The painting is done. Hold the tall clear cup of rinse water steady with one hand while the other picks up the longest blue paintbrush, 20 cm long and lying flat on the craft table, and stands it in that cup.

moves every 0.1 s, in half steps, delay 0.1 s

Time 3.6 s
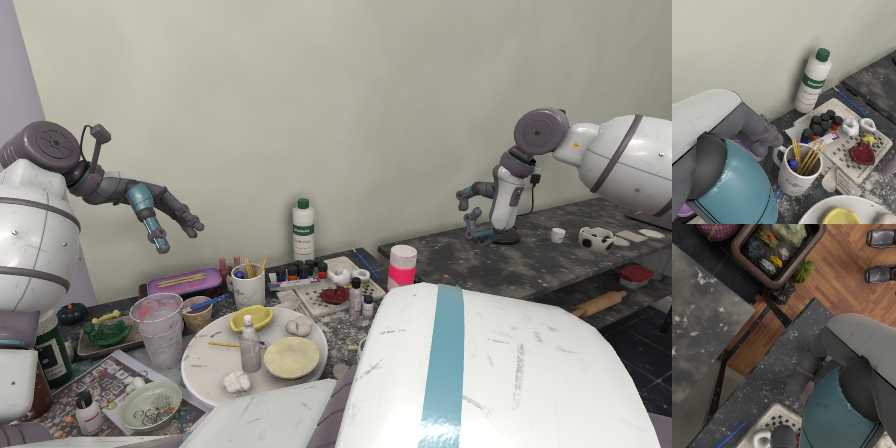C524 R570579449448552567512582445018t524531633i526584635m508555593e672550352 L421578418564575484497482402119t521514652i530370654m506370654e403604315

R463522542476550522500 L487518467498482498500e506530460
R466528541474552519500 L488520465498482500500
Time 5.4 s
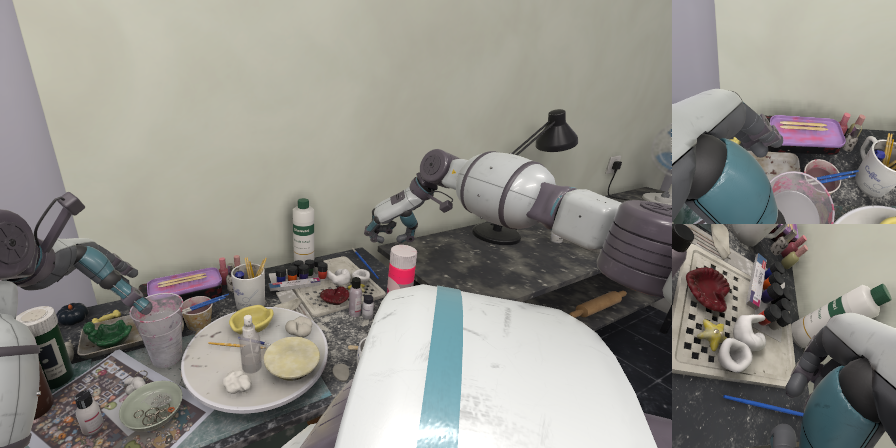C524 R537612485506596528401503513017t524532633i526585635m508555593e613557371 L409591392552578535563493422119t521514652i530370654m506370654e416632277

R476538516484548522500 L492508483508482503500
R479536510486542521500 L493506487506486503500
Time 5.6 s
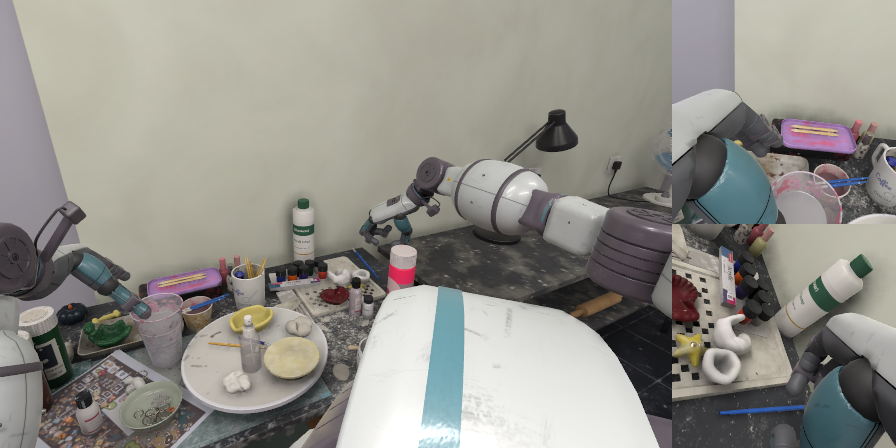C524 R534616486503598519405496532017t524532633i526585635m508555593e609559371 L408592390548577541568496427119t521514652i530370654m506370654e419635274

R489526507488532515500 L495502489504488502500
R492516503493522511500 L497502492504492502500
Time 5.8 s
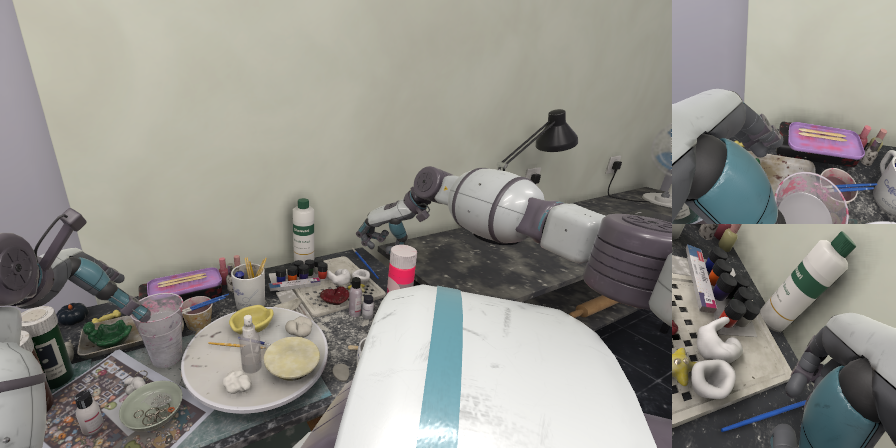C524 R532619487498599513412492547017t524532633i526585635m508555593e609562371 L407593389545577545572498431119t521514652i530370654m506370654e422637272

R496510500497512508500 L498502496502496502500
R500504500
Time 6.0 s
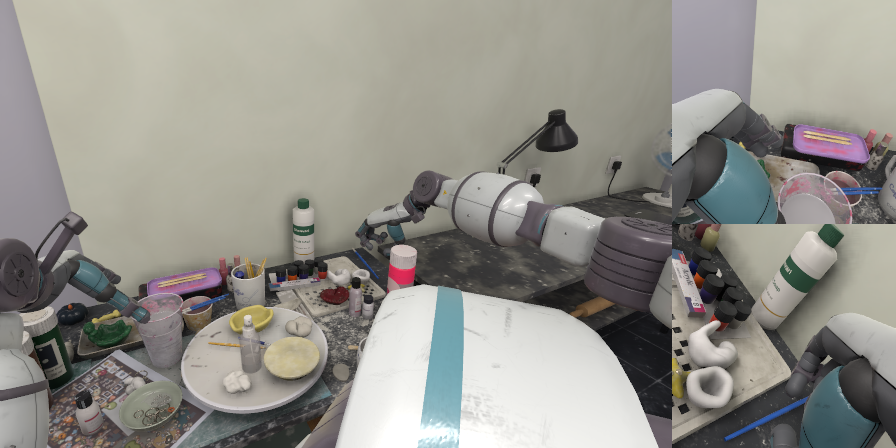C524 R531621487495599511416490553017t524532633i526585635m508555593e609563371 L407593388543576548574500433119t521514652i530370654m506370654e423639271

hold
hold
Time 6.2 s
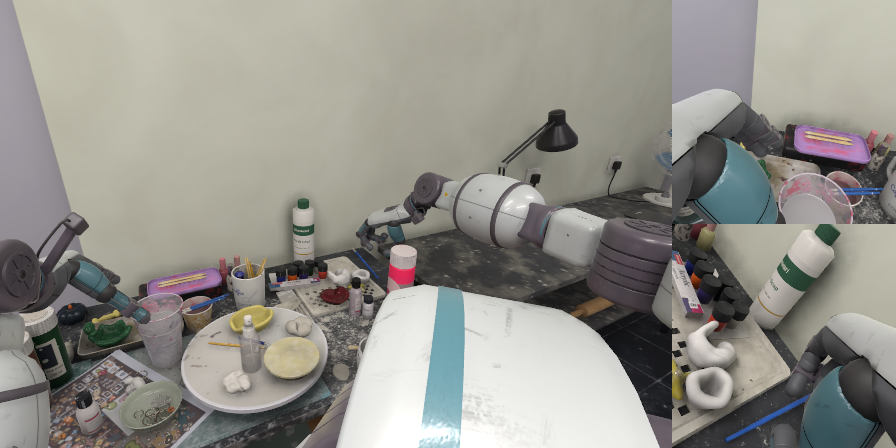C524 R531621487494599511416489554017t524532633i526585635m508555593e610563371 L407593388543577548574500433119t521514652i530370654m506370654e424639271

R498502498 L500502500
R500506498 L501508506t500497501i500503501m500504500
